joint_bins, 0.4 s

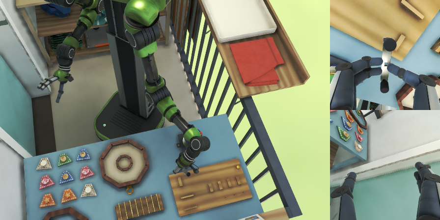R joints -10 -45 138 7 -49 12, 391 -169 226, 99 7 -14, 16 -26 95, 126, tips 0 -75 146, 12 74 147, -12 74 147. L joints 67 12 88 43 -96 98, 338 611 81, 5 -2 -100, 93 -37 5, 8, tips 0 13 129, 12 -13 131, -12 -12 131. Torso joints 756. Base. Camera 811 724 1674, -40 -20 -89, -51 86 3

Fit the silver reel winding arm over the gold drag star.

128 128 128 128 128 128 255 128 128 128 128 128 128 128 128 128 148 92 196 107 149 202 0 128 128 128 128 128 128 128 128 128 128 128 128 128
